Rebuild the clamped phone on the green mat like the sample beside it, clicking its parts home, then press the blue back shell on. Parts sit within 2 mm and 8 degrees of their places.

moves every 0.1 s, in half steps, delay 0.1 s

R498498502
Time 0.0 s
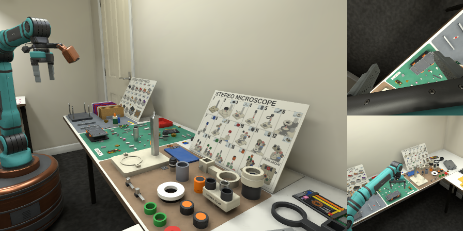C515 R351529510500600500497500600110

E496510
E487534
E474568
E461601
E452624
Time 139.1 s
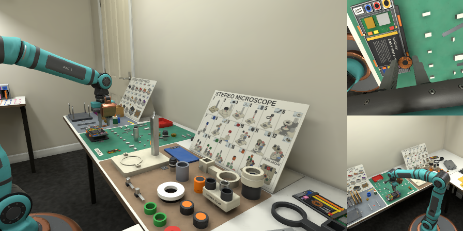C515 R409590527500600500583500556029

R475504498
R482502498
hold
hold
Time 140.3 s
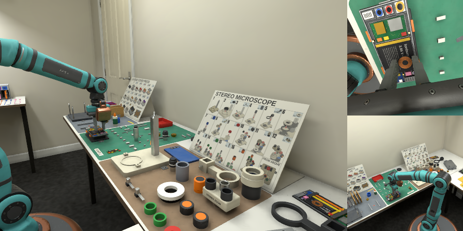C515 R404595527499600500583501556028

hold
R499502497500500500510
R499500497500500500505
hold
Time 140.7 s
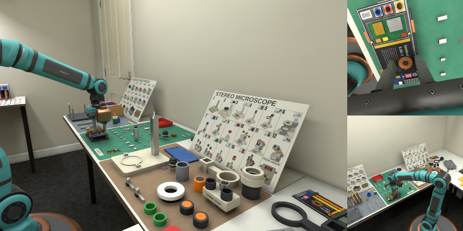C515 R404596527499600500583501556038

hold
R498498499
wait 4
R498494499
R499490497
R499488497
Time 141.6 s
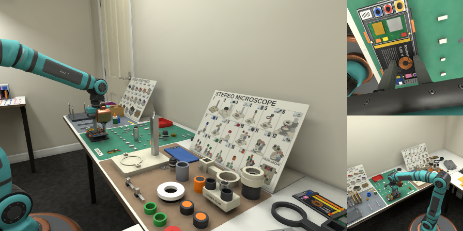C515 R404597527499600500583501556033

R501488496
hold
hold
hold
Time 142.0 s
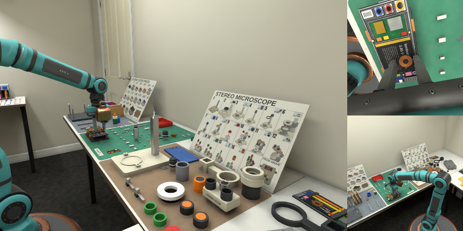C515 R404595527499600500583501556033

R500498500500500500467
hold
hold
hold
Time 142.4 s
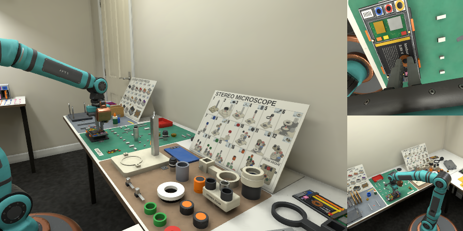C515 R404595527499600500583501556000

R498502499
R498512499
R498520499
R499524497
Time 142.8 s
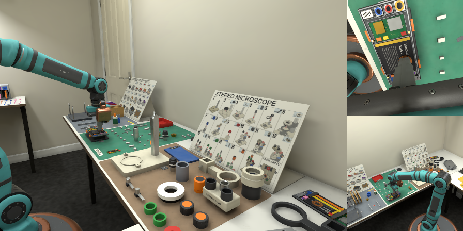C515 R404596527499600500583501556000

R499522497
R499522497
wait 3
R499504497
R502488501
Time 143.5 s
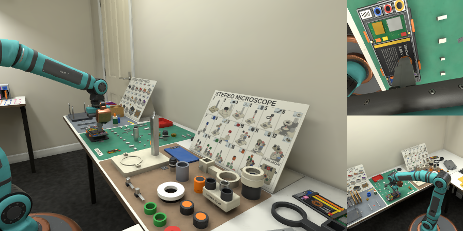C515 R404596527499600500583500556000

R514476519
R531466543500502500500
R553470579
R571482613500504500510
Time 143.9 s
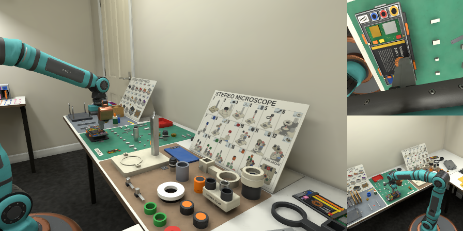C515 R407593531499600500583501556000

R580492640500502500506
R580500658
R569502668
R556504673503498499507
